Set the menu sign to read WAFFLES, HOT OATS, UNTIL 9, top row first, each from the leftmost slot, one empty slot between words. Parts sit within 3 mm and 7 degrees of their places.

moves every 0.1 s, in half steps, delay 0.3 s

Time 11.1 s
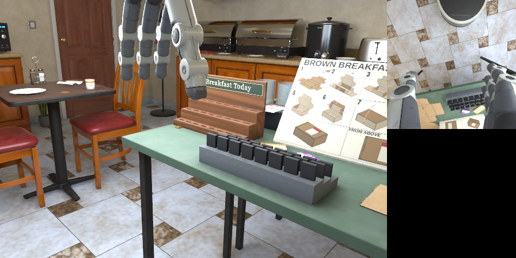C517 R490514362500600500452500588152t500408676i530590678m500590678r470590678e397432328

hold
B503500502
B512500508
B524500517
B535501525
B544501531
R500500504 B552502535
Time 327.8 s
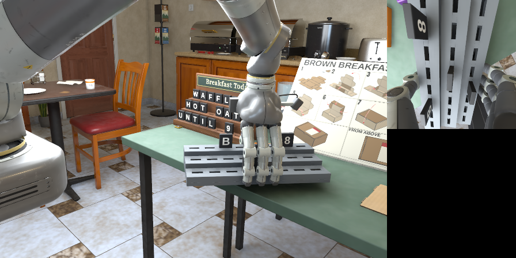C517 R535572423499600508512508401130t500422676i530576678m500576679r470576678e492475333

R500492497501466499500e508524494
R499490501501466499500e507520496
R499490499501466501500e508518500
R499490499501466501500
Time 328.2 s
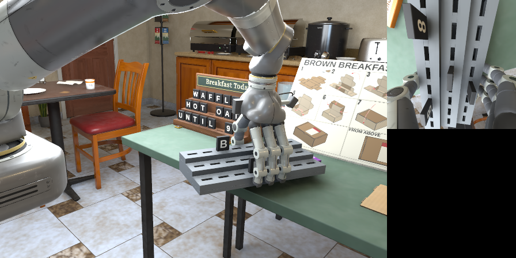C517 R535572423496600507539508408130t500422676i530576678m500576679r470576678e494481331

R499490501500466500500
R499492501500466500500
R500492500501466501500
R499490499501466501500
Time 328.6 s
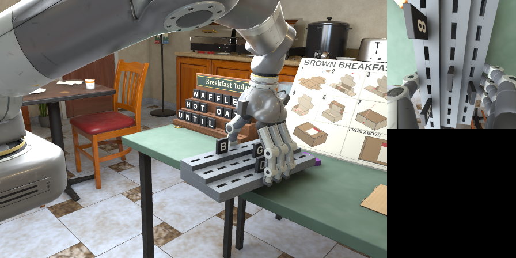C517 R535572423495600506563508422130t500422676i530576678m500576679r470576678e496486331

R497490500501466501500
R499490501500466500500e508526500
R500492500500466500500e508526500
R500492500501466501500e507518501
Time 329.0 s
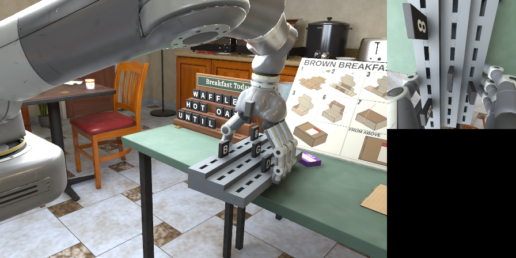C517 R535572423493600505581509443130t500422676i530576678m500576679r470576678e498490331

R500490500501466501500e506514503
R500490500500466500500e506514505
R499492499500466500500e506514505
R497490500501466501500e506512505
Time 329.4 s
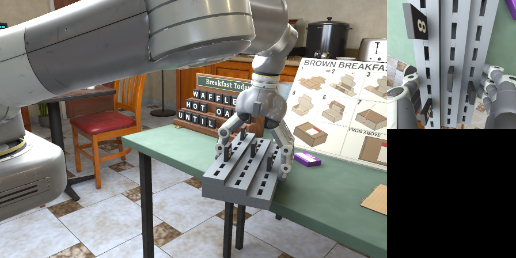C517 R535572423492600503594509467130t500422676i530576678m500576679r470576678e500495331

R499490501501466501500e506512505
R499490501500464500500e506512508
R499492499499464501500e506512508
R497492500499466501500e506512508
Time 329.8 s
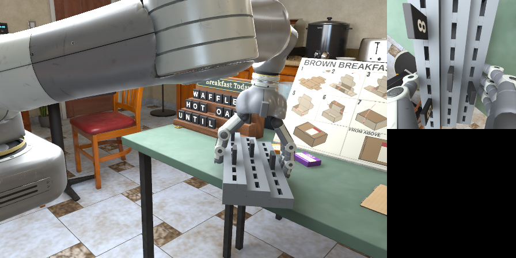C517 R535572423491600501599509491130t500422676i530576678m500576679r470576678e501500332

R499490501500468500500e506512508
R500490500500466500500e504510507
R503490503499466501500e506510511
R507490510500466503500e509512519
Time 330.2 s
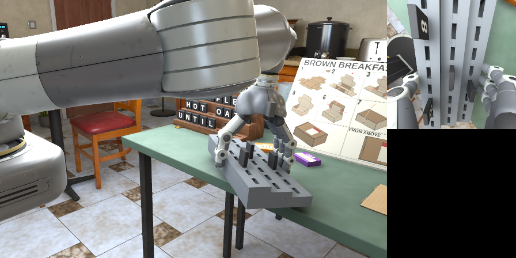C517 R535572423492600498597508522130t500422677i530575678m500575679r470575679e503504333

R513492518501466501500e512514528
R521492522500466500500e512516531
R525494526500468500500e513510536
R524498527500474500500
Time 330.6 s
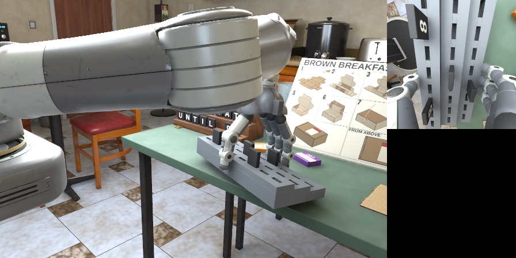C517 R536572425492600496587509548130t500422677i530575678m500575679r470575679e504508335

R524502525499480499500t500526503i500480503r500485502
R523504522499486499500
R518504516500490500500
R509504511500494500500
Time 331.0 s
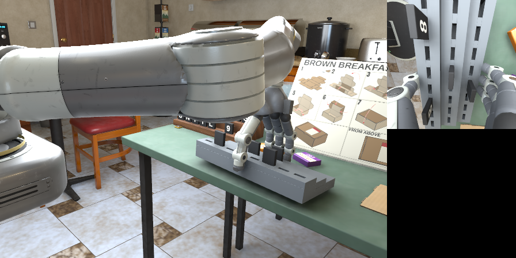C517 R541573430493600495575509565130t500422677i530575678m500575679r470575679e507512343

R503502506
R500502503
hold
R500502500
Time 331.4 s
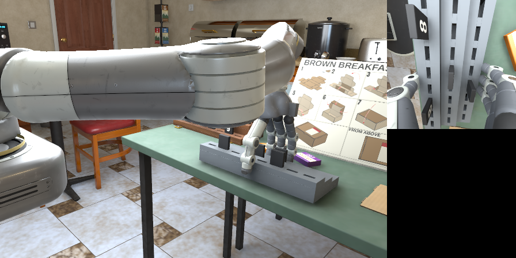C517 R545576433494600494569508572130t500422677i530575679m500575679r470575679e509515348

hold
hold
R500512500t500514502i500491501m500493501r500493501
Rt500501500i500500501m500500501r500500501
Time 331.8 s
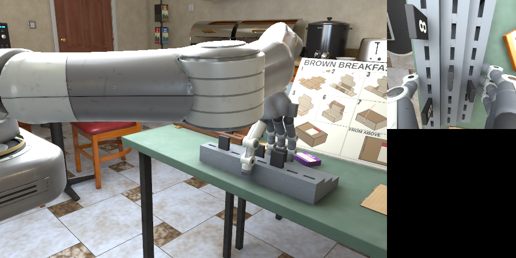C517 R545576434495600495569507572130t500422676i530575679m500575679r470575679e509516347

Rt500499500i500502500m500502500r500502500
R499504501t500498500i500503500m500503500r500503500
R499500501t500498501i500504500m500504500r500504500
R500498500t500499502i500508500m500508500r500508500
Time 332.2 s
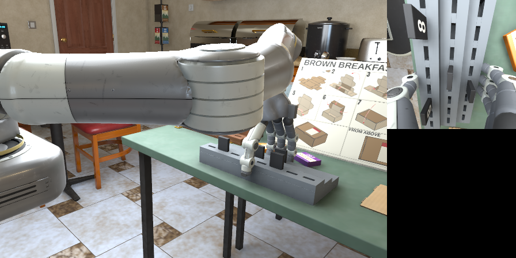C517 R545577434496600496569506572133t500419676i530575679m500575679r470575679e508517347

R500494500t500489501i500512500m500512500r500508501
R499490499i500510499m500510499r500507500
R499480499r500507499e500490503
R500468500t500499499e499484501
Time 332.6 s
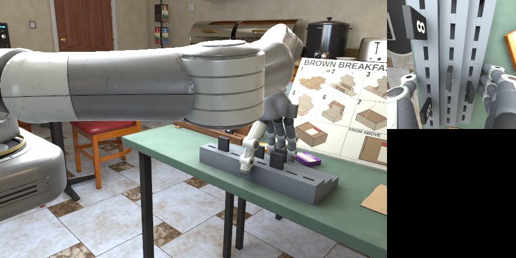C517 R545577434494600494569508572144t500415676i530582679m500582679r470582679e509516348

R500456500t500501500i500501500e497468503
R500446500r500501500e496458504
R499434501e495454506
R497424497e493446507
